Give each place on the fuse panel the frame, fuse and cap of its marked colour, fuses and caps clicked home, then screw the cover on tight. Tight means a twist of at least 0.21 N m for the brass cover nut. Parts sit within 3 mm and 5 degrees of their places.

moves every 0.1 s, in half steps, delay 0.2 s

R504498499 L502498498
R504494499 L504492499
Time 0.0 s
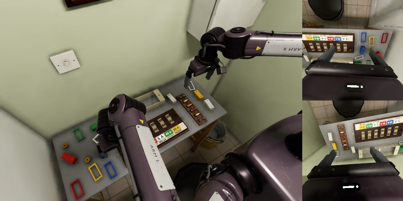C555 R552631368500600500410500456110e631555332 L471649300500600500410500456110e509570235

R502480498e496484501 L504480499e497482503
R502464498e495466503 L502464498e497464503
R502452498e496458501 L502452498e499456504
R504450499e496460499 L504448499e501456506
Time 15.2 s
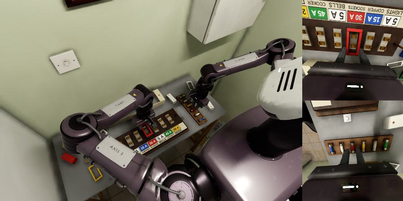C555 R570707382500600500450500586020e634602385 L491702348500600500414500450039e449603295

R500518498 L501520496
R501512496 L501516496
R500506498500500500500 L500510498
L500506498500500500510
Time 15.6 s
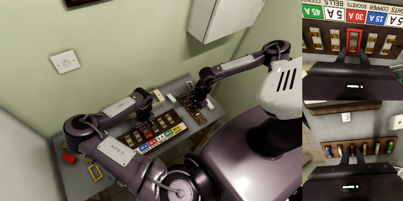C555 R570712382500600500450500586020e633604385 L491707348500600500414500450039e449605296

R500500498 L500502498500500500504
hold
hold
hold
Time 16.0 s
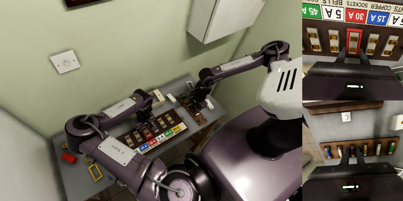C555 R570713382500600500450500586020e633604385 L491708348500600500414500450039e450606296

hold
R500498498500500500480
hold
hold
hold
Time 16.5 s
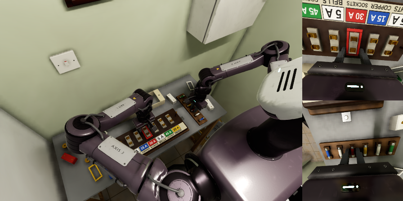C555 R570713382500600500450500586020e633604385 L491708348500600500414500450043e450606296

hold
hold
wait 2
R500486498 L500486498
R500470498 L501472496
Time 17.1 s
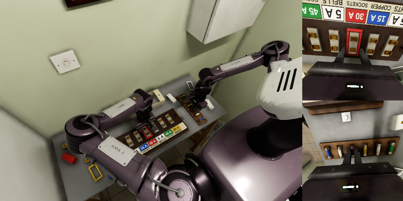C555 R570713382500600500450500586009e633604385 L491708348500600500414500450043e450606296

R496448501500502500500 L499452496500502500500
R487434505500504500500 L495438495500506500540e496466489
R470438516500510500500 L488444489500512500540e495464485
R454452525500516500500 L483460484500518500540
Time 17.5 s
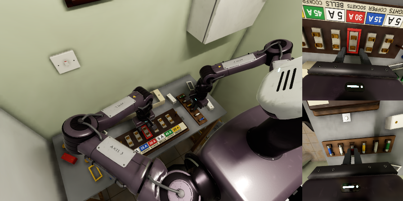C555 R569705383500600500451500587009e635600384 L491700347500600500413500451043e449601294

R436470531500522498500 L474480480500524500540
R424484528500526498500 L468496477500532500539
R423492516500530500500 L465504474500536500500
R428492501502532502500e429502507 L465506472500536500500
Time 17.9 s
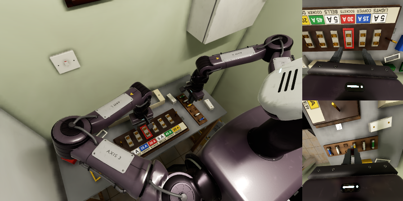C555 R558696389500600500463500593009e623597387 L486693344500600500406500465076e446597287

R436494484502534500500e434504504 L467506472500534500500
R443494471500534500500e440506501 L467506472500536500500
R447496460500536502500e443504498 L464506469500536500500
R447496452500536502500e438490493 L459506464500536500500
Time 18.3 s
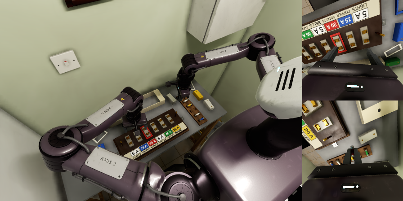C555 R542695388500600500488500599009e609598388 L479695338500600500400500492093e443597279

R450498448500536500500e440496493 L454508457500536502500
R450496448500538500500e442506491 L450508450500536502500
R448496446500538500500e437496486 L445506445500536500500
R450498446500536500500e436494482 L440506440500536500500
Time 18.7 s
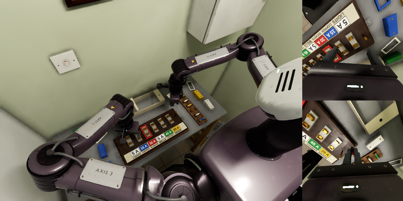C555 R530694378500600500516500599009e596597386 L468697330500600500402500520093e440597267

R450496448502536502500e439502480 L435506434500536500500
R450496446500538502500e443500479 L432506430500536500500
R452496448500538500500e438496474 L430506427500536502500e509528412
R452496448500536500500e437500470 L432506428500536502500
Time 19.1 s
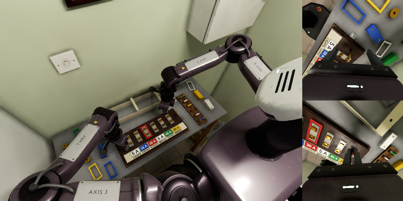C555 R518694366500600500543500590009e583596382 L454699316501600500411501546093e440600247

R450496448500536502500e440496466 L432508428500536502500
R452498448500538502500e442498465 L435508432500534502500
R453498451500538500500 L445516441498530502500
R455500451500534500500 L457522456500524500500
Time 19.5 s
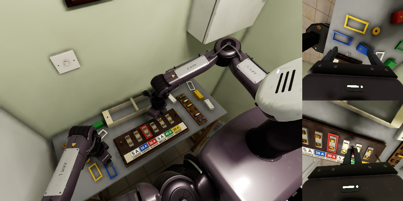C555 R506693354500600500567500574009e570595375 L438701300500600501427500569093e444606229

R462508459500528500500 L473524472500516500500
R470516467500524502500 L487522483500508502500
R482522480500516502500
R492520490502508500500 L502500498
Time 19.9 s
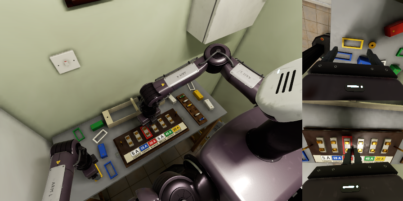C555 R496694344500600500583500556009e561600368 L429706291501600500439500579093e446608225

R499512494
hold
hold
hold
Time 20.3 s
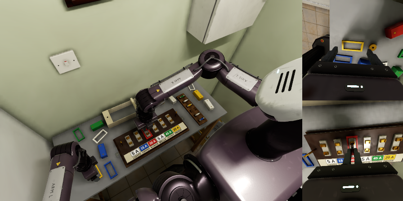C555 R494698342500600500586500551009e559602366 L429707291500600500439500579093e446608225

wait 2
R506498501 L506498501
hold
R504498501
hold
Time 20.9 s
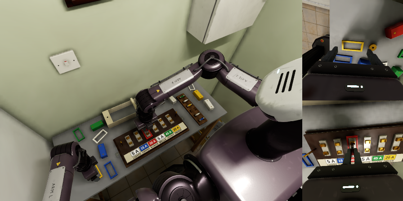C555 R494698342500600500586500551009e559602367 L429707291500600500439500579093e446608225

hold
hold
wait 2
R504506499498502500500 L502516498
R502514498 L502534498
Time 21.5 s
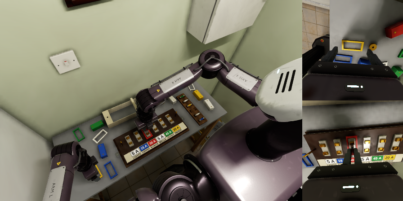C555 R494698342500600500586500551009e559602367 L429707291500600500439500579093e446608225

R502516500 L502538498e491504521
R502514500 L502532498e494506519
R502512498e495508497 L502522498e495506513
R502508498e493500494 L502512498500500500484
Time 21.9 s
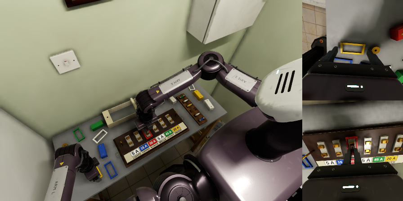C555 R494702342500600500587500550009e559604367 L429715291500600500439500579093e444609228

R504504499e493500496 Le498498508
R504504499
R504510499
R502514500 L502498498
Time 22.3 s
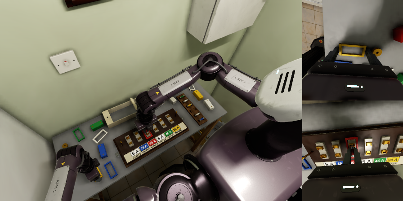C555 R494703342500600500587500550009e558605366 L429717291500600500439500579081e444609229

R504520501
R504524501 L502500500500500500495
hold
hold
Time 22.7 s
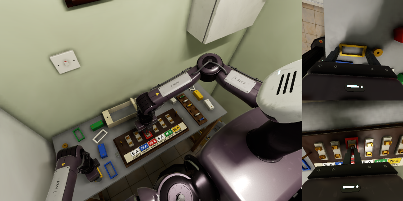C555 R494705342500600500587500550009e558606366 L429717291500600500439500579081e444609230

R504510501
R504502501
R504498501
R504496501 L502498498
R504494501
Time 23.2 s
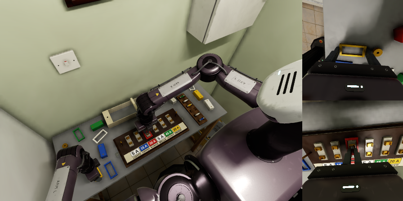C555 R494705342500600500587500550009e558606366 L429717291500600500439500579081e444609229

hold
hold
R504498501500500500511 L504488499
R504500501 L504474499
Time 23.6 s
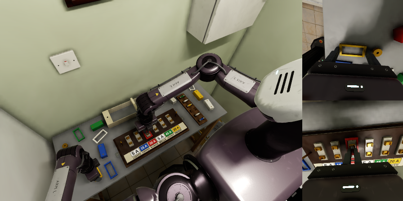C555 R494705342500600500587500550009e558606366 L429717291500600500439500579081e444609229

L502454500
L502436500
R502500498 L505424505
R502498498 L510420512502500502500
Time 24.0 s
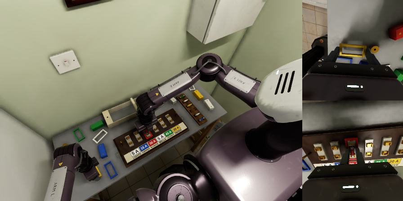C555 R494705343500600500587500550020e558606366 L429707291500600500439500579081e446609225

R502488498500498502500 L516430528505500505500
R504474501500496502500 L524446548507502508500
R507454506496492501500 L536464571508502512500
R510438510493488503540 L544478588511502515500
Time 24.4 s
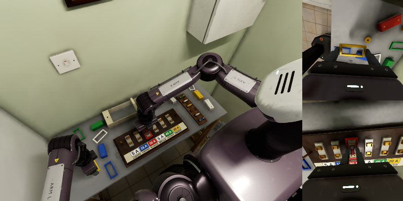C555 R494703343500600499586501551020e559604367 L432692298496600504440495580081e446608225

R523438517495484503540 L552484591513504513500
R540450523498480502540 L561486587512504509500
R565472533498478498540 L568488581509504504500
R581492542501476496540 L575488576506504501500
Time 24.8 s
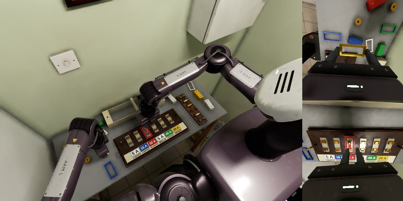C555 R499690347498600496579504561020e567597372 L443689318487598512442483580081e441604239

R592504549503474497540 L583486571504502499500e490480590
R595510552504472499540 L585486568505504495500e499480590
R593510551504470499532 L586486566505504495500e505480589
R589508550502468498500 L586486564503504495500
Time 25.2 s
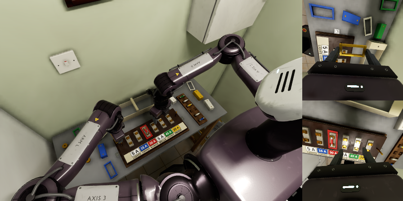C555 R518690357501600498565501576076e582593381 L460686334488598516445480581081e439600258

R585508549500466498500e570482515 L589486561501504494500
R583508549502464498500e571482512 L592486557499504494500
R583508549502464498500 L593486551499504496500e536472596
R584508547500464498500 L594486545497504495500e545464594
